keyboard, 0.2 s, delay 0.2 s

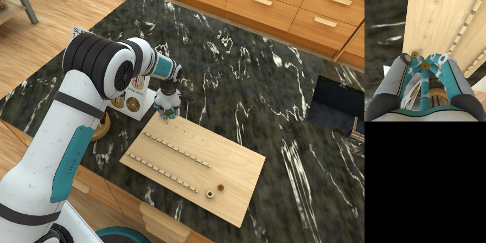R -4 845 600, 0 100 0, -90 0 -43, 19, tips 0 -17 147, 17 -5 147, 11 14 147, -11 14 147, -17 -5 147. Base. Camera 954, 6 83 55, 100 -7 0

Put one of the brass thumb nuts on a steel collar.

> a32 r38 w4 q8 x15 thumb 0 2 -1 index -1 0 0 middle -1 -3 -1 ring 1 -2 -1 little 2 2 -1
